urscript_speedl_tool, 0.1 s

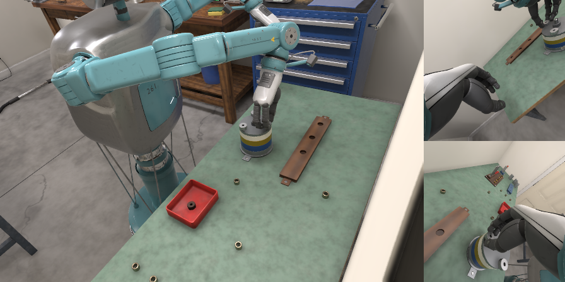R 83 498 631, -1 100 0, -59 -1 -81, 18, tips 15 30 125, 24 62 126, 7 63 125. L 133 437 955, 0 100 0, -80 0 61, 30, tips 15 -24 125, 23 -70 126, 6 -69 125. Base. Camera 606, -9 65 75, 99 14 0

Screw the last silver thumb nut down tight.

speedl(in_tool([-0.001, 0.004, -0.025, -0.04, 0.00, -2.21]), a=5) # right
rq_move(197) # right
set_thumb([-0.003, -0.026, 0.004]) # right
set_index([-0.001, 0.014, -0.001]) # right
set_middle([0.000, 0.012, -0.002]) # right
speedl(in_tool([0.000, 0.000, 0.000, 0.00, 0.00, 0.00]), a=5) # left
rq_move(174) # left
set_thumb([0.000, 0.000, 0.000]) # left
set_index([0.000, 0.000, 0.000]) # left
set_middle([0.000, 0.000, 0.000]) # left
set_base([0.000, 0.000, 0.00])
